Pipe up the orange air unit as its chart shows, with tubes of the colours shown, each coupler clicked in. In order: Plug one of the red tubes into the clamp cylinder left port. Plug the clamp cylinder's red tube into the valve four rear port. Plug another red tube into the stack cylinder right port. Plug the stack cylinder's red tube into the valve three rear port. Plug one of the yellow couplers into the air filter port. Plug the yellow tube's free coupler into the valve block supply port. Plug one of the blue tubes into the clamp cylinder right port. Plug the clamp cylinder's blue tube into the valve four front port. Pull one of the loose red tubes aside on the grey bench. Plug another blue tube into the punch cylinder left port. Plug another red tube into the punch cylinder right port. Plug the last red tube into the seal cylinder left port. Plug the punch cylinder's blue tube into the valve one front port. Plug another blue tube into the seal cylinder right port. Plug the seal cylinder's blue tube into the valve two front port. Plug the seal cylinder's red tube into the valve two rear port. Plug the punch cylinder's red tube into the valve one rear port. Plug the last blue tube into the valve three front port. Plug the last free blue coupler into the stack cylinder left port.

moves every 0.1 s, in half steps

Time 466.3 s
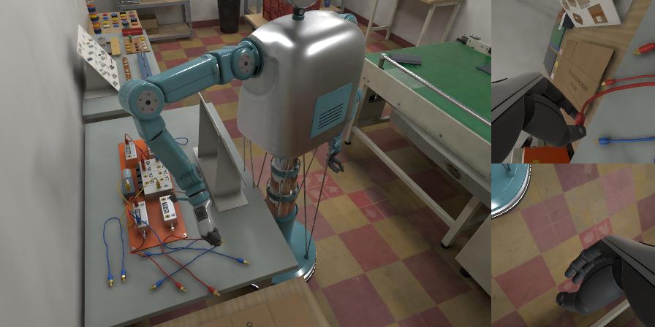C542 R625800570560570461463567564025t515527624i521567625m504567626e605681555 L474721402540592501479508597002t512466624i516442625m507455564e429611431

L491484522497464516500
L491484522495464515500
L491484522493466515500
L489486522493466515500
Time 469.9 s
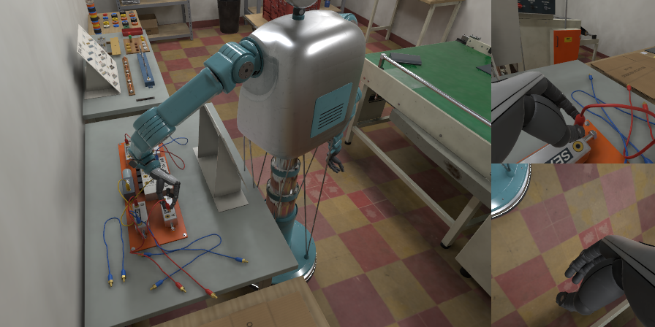C542 R625800570560570461463567564025t515527624i521567625m504567626e605681555 L429725441502570428400500496002t511466624i516442625m507455563e430641442

Lt503493498
hold
hold
L496506499499500504500t502491498i501508498
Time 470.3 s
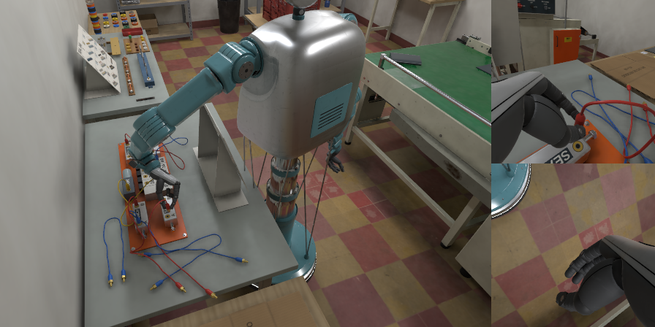C542 R625800570560570461463567564025t515527624i521567625m504567626e605681555 L429725441502570428400500496002t512466624i516442625m507455563e430641442

L492516500500500508500t502490497i501509497
L489522501501500509500
L489522501501500509500
L492516500500500506500
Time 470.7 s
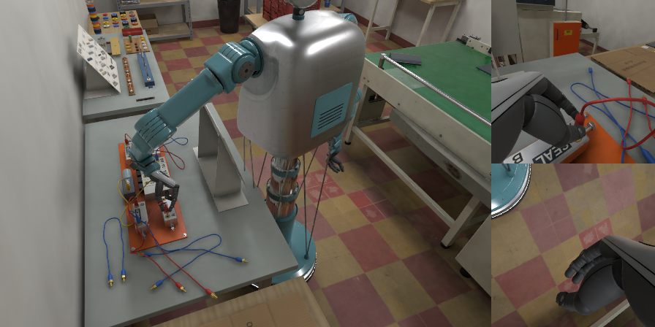C542 R625800570560570461463567564025t515527624i521567625m504567626e605681555 L426729441498570428400494496002t512466624i516442625m507455563e431643443

hold
hold
hold
L502502501
L502506501501500498500
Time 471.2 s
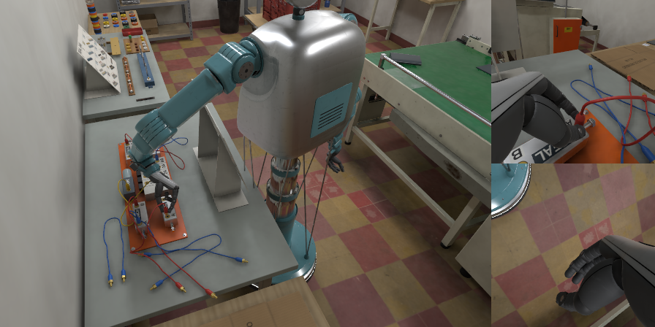C542 R625800570560570461463567564025t515527624i521567625m504567626e605681555 L426730441498570428400493496002t512466624i516442625m507455563e431644443

L502510501
L499510502
L499510502
L500508500
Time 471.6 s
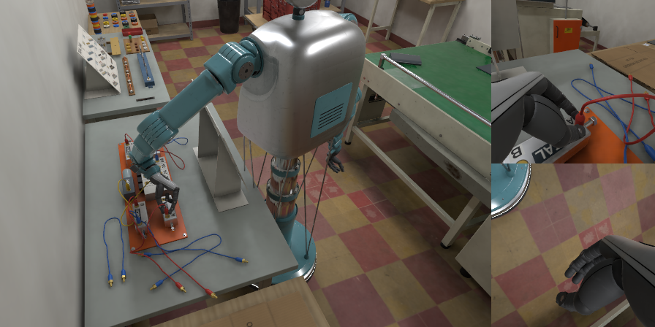C542 R625800570560570461463567564025t515527624i521567625m504567626e605681555 L426732441498570428400494496002t512466624i516442625m507455563e431646445

L498508499
L498510499t502488497i502511496
L498510499t502486496i502513495
L500510500t502484495i503515495
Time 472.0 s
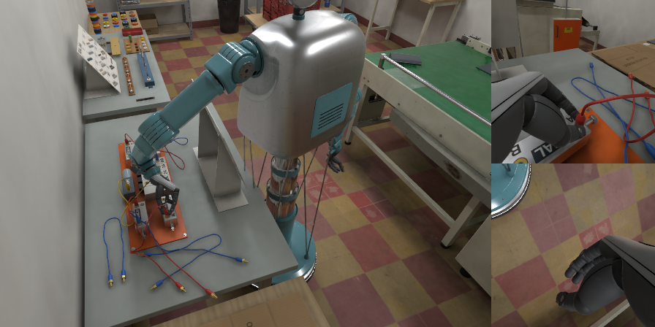C542 R625800570560570461463567564025t515527624i521567625m504567626e605681555 L426733441498570428400494496001t512466624i516443625m507455563e432647445

L500508500t503482494i503516494
Lt503480493i503518493
Lt502479492i502519492
hold
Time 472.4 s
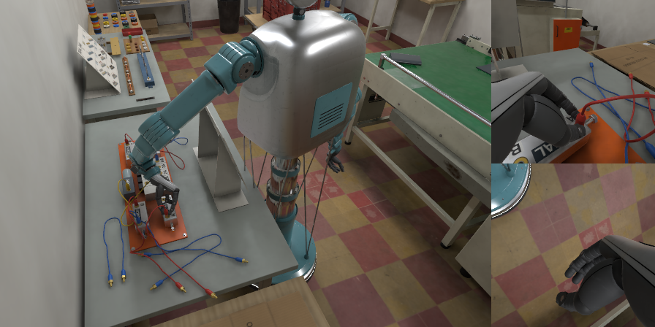C542 R625800570559570461463567564025t515527624i521567625m504567626e605681555 L426734441498569428400494496001t512465624i516443625m507455563e432647446

hold
hold
L501510498t505470487i506528486
L501512498t506465482i507533481
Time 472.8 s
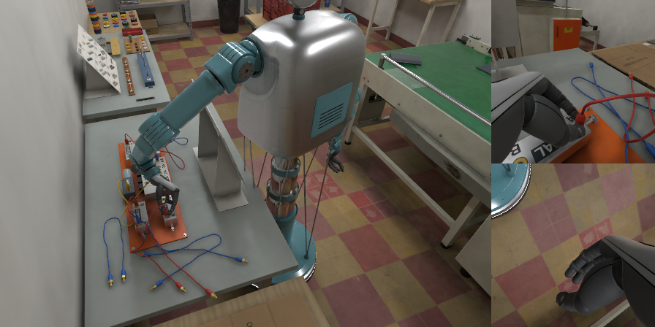C542 R625800570559570461463567564025t515527624i521567625m504567626e605681555 L426734441498569428400494496001t512465624i516443625m507455563e432647446

L501514498t506464482i507534481
L501516498
L503518499
L503516499
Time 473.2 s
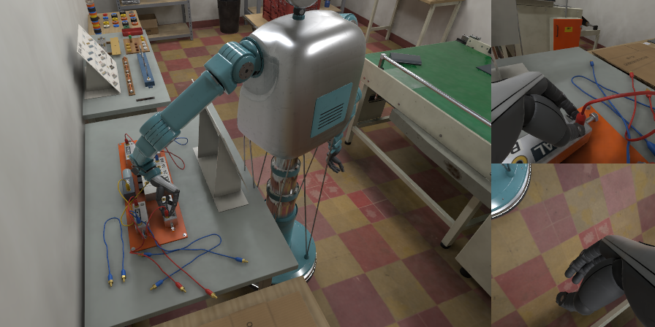C542 R625800570559570461463567564025t515527624i521567625m504567626e605681555 L426735441498569428400493496000t512464623i517443625m507455563e432648446

L501512498
hold
L499512497
hold
L498512499
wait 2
L498508499
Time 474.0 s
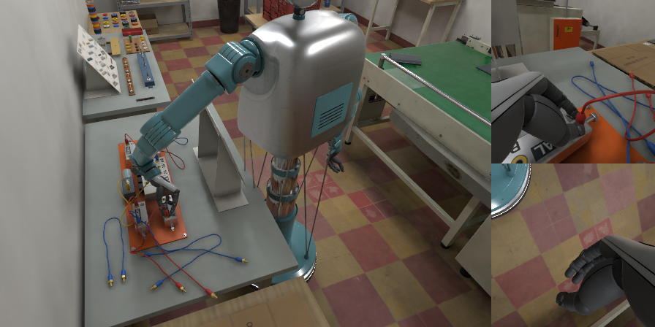C542 R625800570559570461463567564025t515527624i521567625m504567626e605681555 L426735441498569428400494496000t512464623i517443625m507455563e432649447

L500506500
L500502500
L500500500t504473488i504527486
Lt501490497i501510497
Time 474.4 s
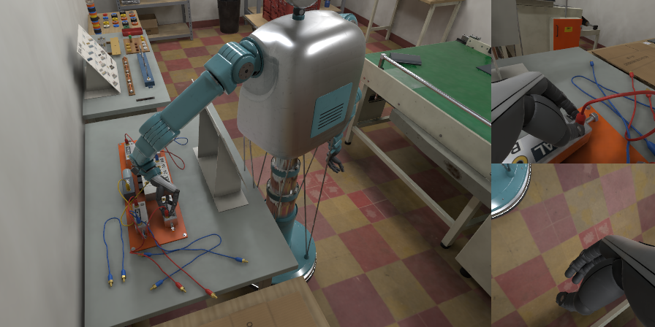C542 R625800570560570461463567564025t515527624i521567625m504567626e605681555 L426735441498570428400493496000t512464623i517443625m507455563e432648446

L500504500t500501500i500499500
Lt500501500
Lt500502500i500499500
Lt500502500i499498500
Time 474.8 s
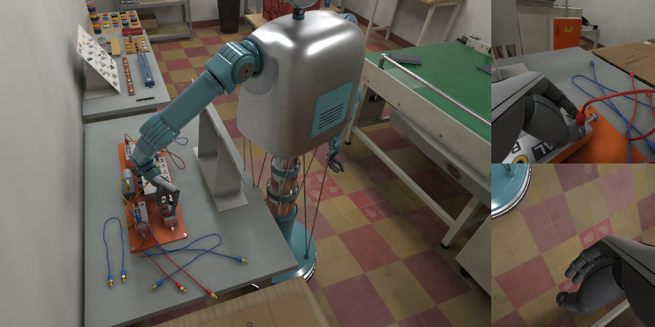C542 R625800570560570461463567564025t515527624i521567625m504567626e605681555 L426735441498570428400494496004t512467624i517440626m507455563e432648446

L500500500t501505500i499495500m500500502
L500490508t503508500i499492499m500499504
L500478519t503506500m499500505
L501462532t502503501i499497500m499501506
